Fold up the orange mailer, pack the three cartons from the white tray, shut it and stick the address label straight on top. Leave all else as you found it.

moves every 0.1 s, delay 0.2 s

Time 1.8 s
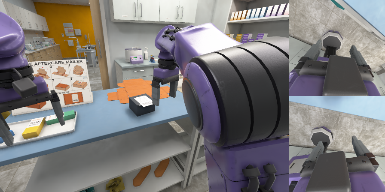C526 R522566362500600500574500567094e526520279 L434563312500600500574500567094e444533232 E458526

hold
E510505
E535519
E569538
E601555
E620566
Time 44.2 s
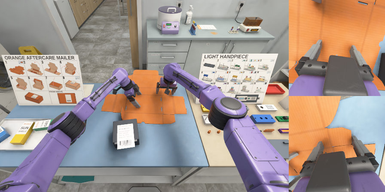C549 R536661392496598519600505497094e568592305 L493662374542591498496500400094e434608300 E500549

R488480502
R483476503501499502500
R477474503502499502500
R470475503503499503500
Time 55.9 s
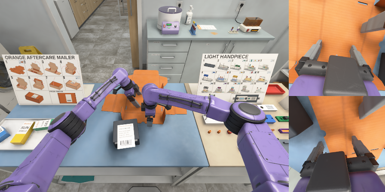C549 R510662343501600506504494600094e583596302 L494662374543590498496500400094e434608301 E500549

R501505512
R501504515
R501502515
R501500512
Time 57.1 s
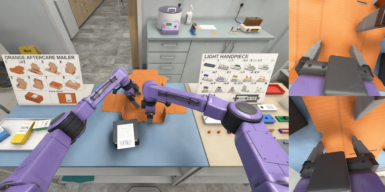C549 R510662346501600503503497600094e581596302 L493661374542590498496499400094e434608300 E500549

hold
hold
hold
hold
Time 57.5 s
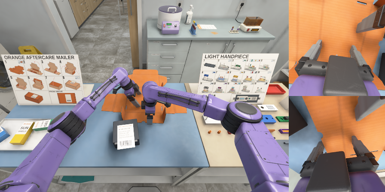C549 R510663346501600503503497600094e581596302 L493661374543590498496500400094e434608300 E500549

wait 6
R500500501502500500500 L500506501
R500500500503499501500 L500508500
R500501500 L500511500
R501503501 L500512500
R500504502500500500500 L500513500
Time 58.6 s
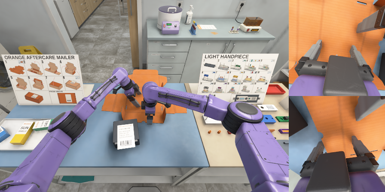C549 R510662346500600506503494600094e582596302 L494661375543590498496500400094e435607300 E500549

L500514501
R500504504
R500504506
R500503508
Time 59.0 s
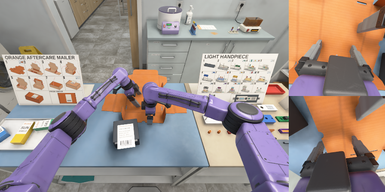C549 R510663346500600506503494600094e582596302 L494662375543590498496500400094e435607301 E500549

R501501509
R500499508
R500496507
R500493507
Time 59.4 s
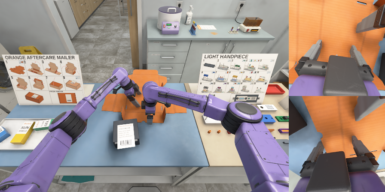C549 R510663347500600505503495600094e581596303 L493662375543590498496500400094e435607301 E500549

R501491508
R501490509
R500490509
R500489510 L500514500
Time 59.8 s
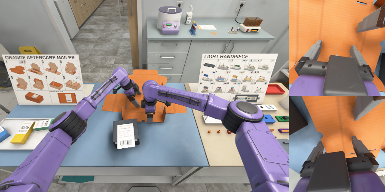C549 R510660348500600505503495600094e581594303 L493661376543590498496500400094e435607301 E500549

R500489511
R500488512
R500489513e498497501
R500489514
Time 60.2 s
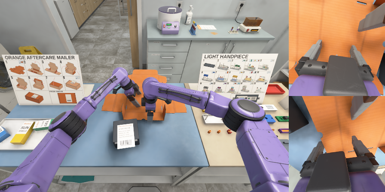C549 R510657349500600505502495600094e581593303 L493661376543590498497500400094e435607301 E500549

R500491513
R500493504503501500500
R500497493505501500500
R499505485507500500500
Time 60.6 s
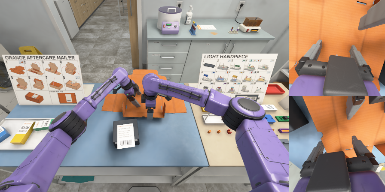C549 R510653351500600505502495600094e580591304 L493662375543590498497500400094e435607301 E500549

R499513482507500500500e514507495
R500519488506500500500
R499520496505500500500
R500515501
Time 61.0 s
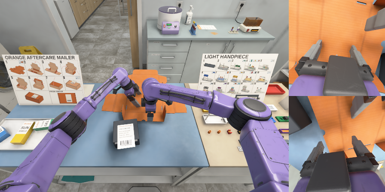C549 R510655346500599512503488599094e584591303 L493662375543590498497500400094e435607301 E500549

R500509503502500500500
hold
R500502502
hold
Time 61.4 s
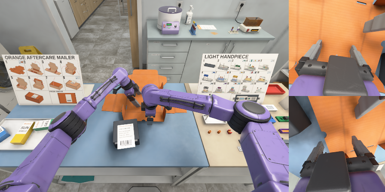C549 R510659345500599516503484599094e585594302 L493662375543590498497500400094e435607301 E500549

hold
R501504506
R502507509
R502507512
R501504513
R500496511501499500500
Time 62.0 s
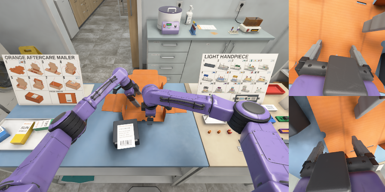C549 R510660345500599516503484599094e585594302 L493662375543590498497500400094e435607301 E500549

R500489509502500500500
R500482510503500500500e501494501
R500480513503500500500
R500479517
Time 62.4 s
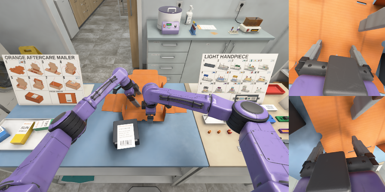C549 R510659348500599517502483599094e584594302 L493662375543590498497500400094e435607301 E500549

R500481520
R501486524499500500500
R501491527497500500500
R501497529493501500500
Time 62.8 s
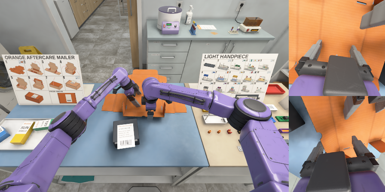C549 R510652351501598519502481598094e584591303 L493661375543590498497500400094e435607301 E500549

R501502527490501500500
R501508516488500501500e478507504
R500510503488500501469
R500510492
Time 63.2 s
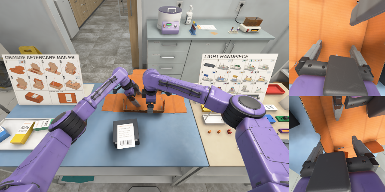C549 R510650359501599511502489599094e578589304 L493661375543590498497500400094e435607301 E500549

R500507487496500500460
R500505484498500500469
R500504483499500500460
R500503489499500500467
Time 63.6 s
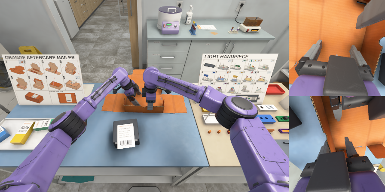C549 R510652357500600501502499600048e575591305 L493661375543590498497500400094e435607301 E500549

R501503497500500500500
hold
hold
hold
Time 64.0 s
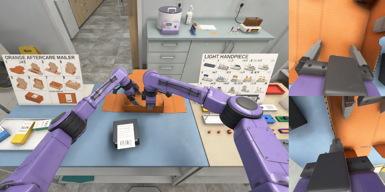C549 R510652352500600501502499600003e578591304 L494661375543590498497500400094e435607301 E500549

R501505502 L500507500
R501507502 L500500500
R501509502 L500490500
R501511502 L497478501500500501500
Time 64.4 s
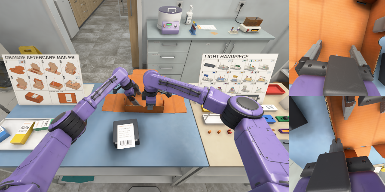C549 R510652352500600501502499600003e578591304 L493661375543590498497500400094e435607301 E500549

L485462505502499505500e486487503
L471453509504499510500e482480505
L459454517506498514500e482477504
L453460524508498517500e486474504
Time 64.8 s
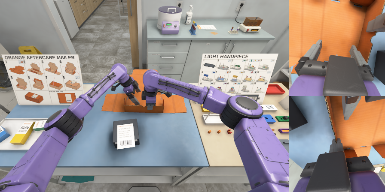C549 R510652353500600501502499600003e578590304 L491654375540592499497501400094e432605301 E500549

L449476533511498519500e495478506
L450492540513497520500
L458513544515497519500
L470529544516497517500
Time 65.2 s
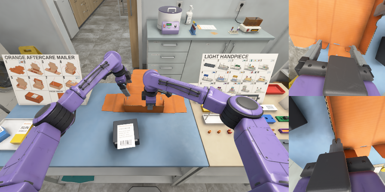C549 R510652353500600501502499600003e578590304 L476641382523597510498510401094e427598303 E500549

L484539539516497513500
L494541531514498510500
L499530521510499506500
L500518512
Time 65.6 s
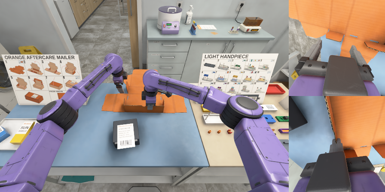C549 R510652352500600501502499600003e578590304 L467649395505596526499526403094e431596304 E500549

hold
hold
hold
hold
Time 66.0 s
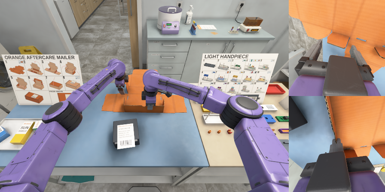C549 R510652353500600501502499600003e578590304 L467654398501595532498532405094e434597304 E500549

hold
hold
L501504502
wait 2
L500503503
hold
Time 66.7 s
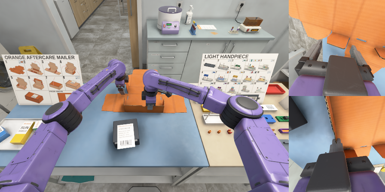C549 R510652353500600501502499600003e578590304 L467655398501594533498533406094e434598304 E500549

hold
hold
L510506500498500500500
L519510498496500500500
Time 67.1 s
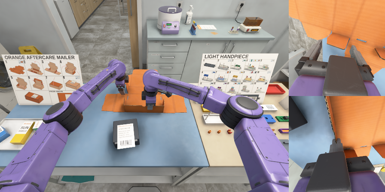C549 R510652353500600501502499600003e578590304 L467655399501595533498533406094e435598304 E500549

L521511495495500501500
L516508493495500501500
L508502490494500501500
L503496486493500500500e496502500
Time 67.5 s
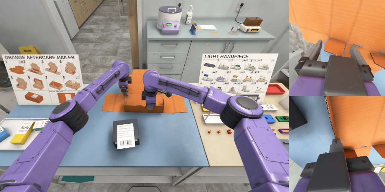C549 R510652352500600501502499600003e578590304 L472657397500596529498529404094e441597304 E500549

Re500508499 L501490485491500500500e496500500
L500487484490500500500
L498486482489499500500
L497485480489498500500
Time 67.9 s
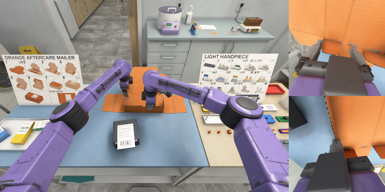C549 R510652352500600500502500600003e578591304 L473655393500597522498522403094e440597304 E500549

L496486477488497500500
L497487475488497500500
L497491474488497500500
L497494473488497500500
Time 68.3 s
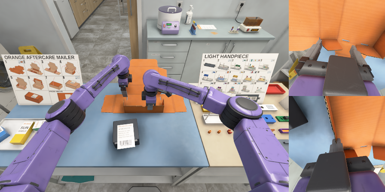C549 R510652352500600500500500600003e578591304 L472649386500599512500512401094e437596304 E500549

L497499472e482508497
L497504473493497500500e478512494
L497508476e478514493
L497510480496497500488
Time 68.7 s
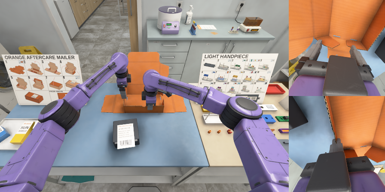C549 R510652352500600500500500600003e578591304 L472645378500600503503503400094e432595304 E500549

L498512485
L499512490497498500491
L499512493
L500512495
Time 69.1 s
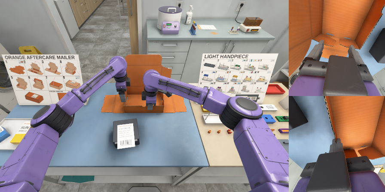C549 R510652352500600500500500600003e578591304 L471646371500600502506502400075e425599302 E500549

L500513497
L500514498
R501511503
hold
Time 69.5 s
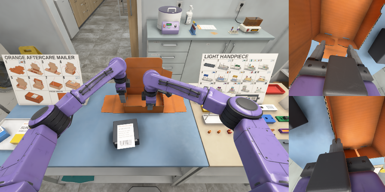C549 R510652352500600500500500600003e578591304 L471647370500600501507501400073e423600301 E500549

hold
R500505502
R500501501500502500521
R500499501
hold
